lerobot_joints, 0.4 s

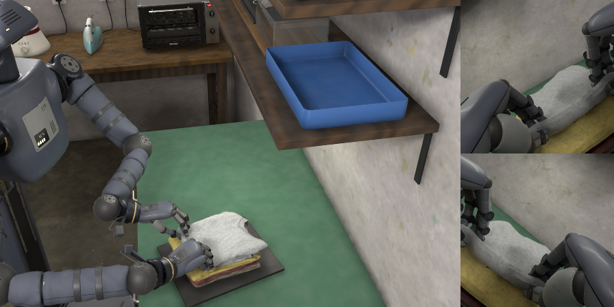R joints 42 46 -52 80 122 -37 -64, 608 -158 897, 20 50 -84, 52 67 53, 4, tips 17 35 125, 20 54 127, 4 54 126, -13 51 122, -29 54 110. L joints 46 -3 -84 87 -24 -108 100, 531 -70 897, 53 12 -84, -75 -41 -52, 4, tips 15 -38 124, 22 -58 126, 4 -57 126, -13 -53 122, -29 -54 110. Torso joints 718. Base. Camera 907 -1020 1856, -19 80 -56, 98 22 -2
{"right_j1.pos": 41.9, "right_j2.pos": 45.5, "right_j3.pos": -52.3, "right_j4.pos": 79.9, "right_j5.pos": 122.1, "right_j6.pos": -36.7, "right_j7.pos": -63.7, "right_grip.pos": 5, "right_thumb_x.pos": 16.7, "right_thumb_y.pos": 34.6, "right_thumb_z.pos": 125.2, "right_index_x.pos": 19.7, "right_index_y.pos": 54.2, "right_index_z.pos": 126.7, "right_middle_x.pos": 3.6, "right_middle_y.pos": 53.8, "right_middle_z.pos": 125.8, "right_ring_x.pos": -13.0, "right_ring_y.pos": 51.4, "right_ring_z.pos": 122.1, "right_little_x.pos": -28.8, "right_little_y.pos": 53.6, "right_little_z.pos": 109.9, "left_j1.pos": 46.4, "left_j2.pos": -3.2, "left_j3.pos": -84.0, "left_j4.pos": 87.3, "left_j5.pos": -23.6, "left_j6.pos": -107.9, "left_j7.pos": 99.7, "left_grip.pos": 4, "left_thumb_x.pos": 15.3, "left_thumb_y.pos": -38.4, "left_thumb_z.pos": 124.1, "left_index_x.pos": 21.6, "left_index_y.pos": -57.8, "left_index_z.pos": 126.3, "left_middle_x.pos": 3.7, "left_middle_y.pos": -56.9, "left_middle_z.pos": 126.0, "left_ring_x.pos": -13.2, "left_ring_y.pos": -52.5, "left_ring_z.pos": 122.1, "left_little_x.pos": -28.6, "left_little_y.pos": -54.1, "left_little_z.pos": 110.2, "t1.pos": 718.1, "forward.pos": 0.0, "left.pos": 0.0, "turn_left.pos": 0.0}

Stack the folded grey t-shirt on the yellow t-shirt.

{"right_j1.pos": 45.4, "right_j2.pos": 48.1, "right_j3.pos": -57.4, "right_j4.pos": 81.8, "right_j5.pos": 117.7, "right_j6.pos": -37.2, "right_j7.pos": -55.3, "right_grip.pos": 34, "right_thumb_x.pos": 14.4, "right_thumb_y.pos": 23.6, "right_thumb_z.pos": 124.3, "right_index_x.pos": 20.7, "right_index_y.pos": 70.0, "right_index_z.pos": 124.8, "right_middle_x.pos": 3.7, "right_middle_y.pos": 69.5, "right_middle_z.pos": 124.8, "right_ring_x.pos": -12.3, "right_ring_y.pos": 69.5, "right_ring_z.pos": 121.1, "right_little_x.pos": -27.9, "right_little_y.pos": 71.9, "right_little_z.pos": 109.3, "left_j1.pos": 46.8, "left_j2.pos": -3.5, "left_j3.pos": -83.6, "left_j4.pos": 88.6, "left_j5.pos": -18.3, "left_j6.pos": -108.2, "left_j7.pos": 102.2, "left_grip.pos": 34, "left_thumb_x.pos": 14.5, "left_thumb_y.pos": -23.6, "left_thumb_z.pos": 124.8, "left_index_x.pos": 21.0, "left_index_y.pos": -69.5, "left_index_z.pos": 125.6, "left_middle_x.pos": 4.1, "left_middle_y.pos": -69.3, "left_middle_z.pos": 125.8, "left_ring_x.pos": -13.2, "left_ring_y.pos": -68.5, "left_ring_z.pos": 122.1, "left_little_x.pos": -27.1, "left_little_y.pos": -71.9, "left_little_z.pos": 108.7, "t1.pos": 718.7, "forward.pos": 0.0, "left.pos": 0.0, "turn_left.pos": 0.0}
